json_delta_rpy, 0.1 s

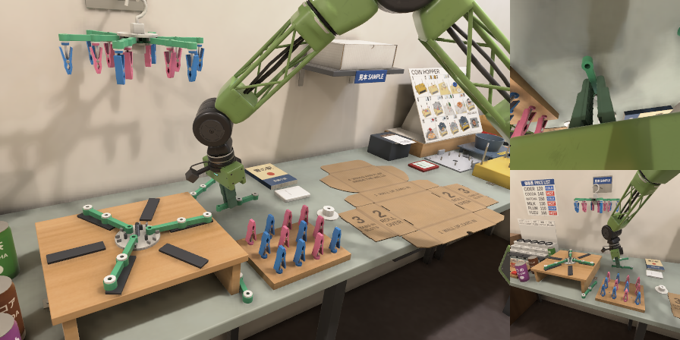R 877 -127 26, -17 -18 -97, 72 -70 0, 9. Base. Camera 751 712 497, 8 -92 -40, -99 -11 7

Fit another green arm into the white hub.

{"arm": {"position": {"x": 1.1, "y": 11.9, "z": 11.4}, "rotation": {"roll": -0.3, "pitch": -0.1, "yaw": 8.7}, "grip": 0.00}}
